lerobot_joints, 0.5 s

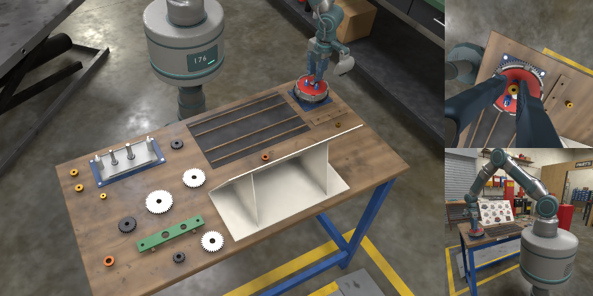R joints -29 45 94 0 40 116, 552 284 86, 0 0 -100, 100 5 0, 24. Torso joints 274. Base. Camera 1384 -624 1084, -55 32 -77, 52 86 -1
{"j1.pos": -28.5, "j2.pos": 45.2, "j3.pos": 94.2, "j4.pos": 0.2, "j5.pos": 40.1, "j6.pos": 115.7, "grip.pos": 26, "t1.pos": 274.4, "forward.pos": 0.0, "left.pos": 0.0, "turn_left.pos": 0.0}

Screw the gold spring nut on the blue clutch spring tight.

{"j1.pos": -29.0, "j2.pos": 45.4, "j3.pos": 93.8, "j4.pos": 0.1, "j5.pos": 40.1, "j6.pos": 93.4, "grip.pos": 26, "t1.pos": 274.5, "forward.pos": 0.0, "left.pos": 0.0, "turn_left.pos": 0.0}
